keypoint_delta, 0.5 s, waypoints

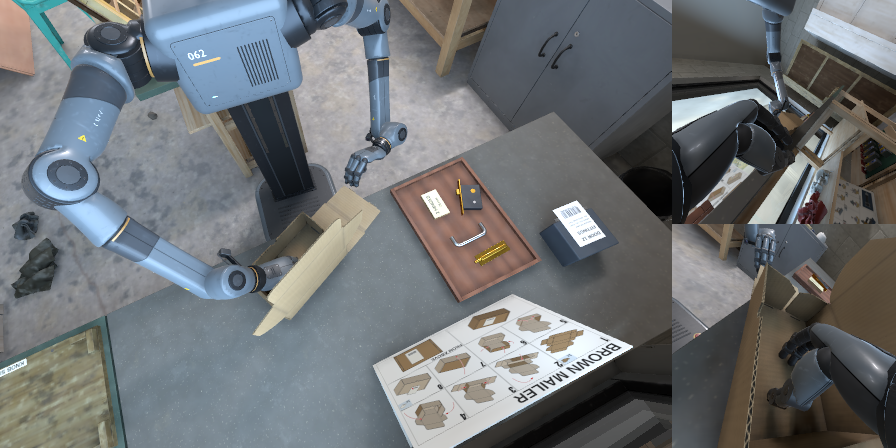R -203 871 211, -1 100 1, 90 1 44, 50, tips 17 14 123, 27 80 125, 6 79 124, -16 80 121. L -9 910 531, -41 55 -73, 53 79 30, 9, tips 17 -34 124, 25 -60 125, 6 -59 125, -14 -59 121. Base. Camera 1690, -6 92 38, 100 7 0

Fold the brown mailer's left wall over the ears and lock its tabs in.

R499513500490498495497503499t500501500i499494500m500511503r500500500 L461492452507512505494495497t500505500i501495499m500495499r499495500 B500500500
